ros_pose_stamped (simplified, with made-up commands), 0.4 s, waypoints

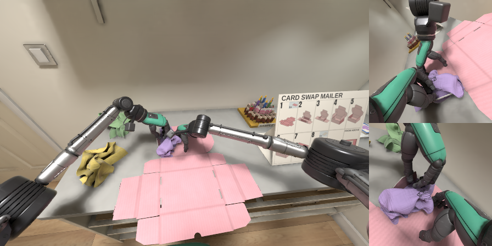R 540 -43 17, -1 8 -100, 96 26 1, 74, tips 15 2 124, 21 90 125, 4 91 124, -13 91 122, -28 93 108. L 551 51 60, 2 -6 -100, -19 98 -7, 6, tips 15 -37 125, 21 -57 126, 4 -57 125, -13 -57 122, -27 -60 109. Base. Head -6 33. Camera 147 -9 489, 75 -9 -66, -10 -99 1
right_pose: {position: {x: 0.5404, y: -0.0430, z: 0.0169}, orientation: {x: -0.606, y: -0.794, z: -0.029, w: 0.026}}
right_gripper: {position: 0.0737}
right_thumb: {thumb_x: 0.0145, thumb_y: 0.0017, thumb_z: 0.1238}
right_index: {index_x: 0.0211, index_y: 0.0902, index_z: 0.1255}
right_middle: {middle_x: 0.0040, middle_y: 0.0906, middle_z: 0.1240}
right_ring: {ring_x: -0.0127, ring_y: 0.0914, ring_z: 0.1218}
right_little: {little_x: -0.0281, little_y: 0.0928, little_z: 0.1080}
left_pose: {position: {x: 0.5506, y: 0.0509, z: 0.0601}, orientation: {x: -0.094, y: 0.995, z: -0.033, w: 0.009}}
left_gripper: {position: 0.0056}
left_thumb: {thumb_x: 0.0154, thumb_y: -0.0367, thumb_z: 0.1246}
left_index: {index_x: 0.0212, index_y: -0.0573, index_z: 0.1255}
left_middle: {middle_x: 0.0044, middle_y: -0.0574, middle_z: 0.1255}
left_ring: {ring_x: -0.0129, ring_y: -0.0570, ring_z: 0.1220}
left_little: {little_x: -0.0272, little_y: -0.0596, little_z: 0.1088}
base: {forward: 0.0000, left: 0.0000, turn_left: 0.000}
head: {pan: -0.102, tilt: 0.579}

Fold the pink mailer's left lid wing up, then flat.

right_pose: {position: {x: 0.5379, y: -0.0446, z: -0.0017}, orientation: {x: -0.605, y: -0.795, z: -0.030, w: 0.026}}
right_gripper: {position: 0.0715}
right_thumb: {thumb_x: 0.0153, thumb_y: 0.0042, thumb_z: 0.1240}
right_index: {index_x: 0.0211, index_y: 0.0904, index_z: 0.1255}
right_middle: {middle_x: 0.0040, middle_y: 0.0910, middle_z: 0.1254}
right_ring: {ring_x: -0.0126, ring_y: 0.0915, ring_z: 0.1218}
right_little: {little_x: -0.0280, little_y: 0.0928, little_z: 0.1080}
left_pose: {position: {x: 0.5436, y: 0.0818, z: 0.0451}, orientation: {x: -0.095, y: 0.995, z: 0.000, w: 0.002}}
left_gripper: {position: 0.0062}
left_thumb: {thumb_x: 0.0154, thumb_y: -0.0366, thumb_z: 0.1246}
left_index: {index_x: 0.0213, index_y: -0.0575, index_z: 0.1254}
left_middle: {middle_x: 0.0043, middle_y: -0.0584, middle_z: 0.1265}
left_ring: {ring_x: -0.0126, ring_y: -0.0576, ring_z: 0.1220}
left_little: {little_x: -0.0272, little_y: -0.0598, little_z: 0.1088}
base: {forward: 0.0001, left: 0.0001, turn_left: 0.001}
head: {pan: -0.099, tilt: 0.579}
